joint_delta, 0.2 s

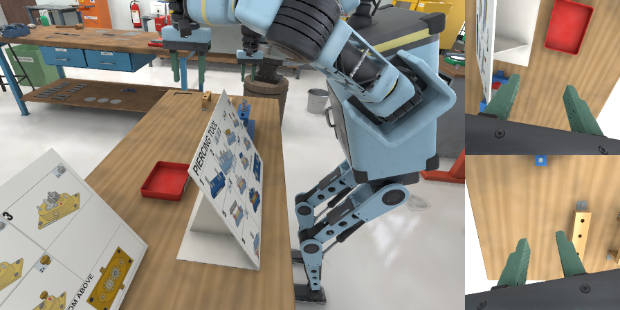R joints 119 62 -86 119 -84 95 133, 429 -289 1013, 1 1 -100, 97 25 1, 34. L joints 147 31 -110 75 -62 96 -49, 560 219 1161, -1 0 -100, 100 1 -1, 57. Torso joints 433. Base. Camera 372 885 1380, 7 -83 -56, -99 -12 5

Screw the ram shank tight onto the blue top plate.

R496515500492494506475500 L500500500499500500499500 B500500500
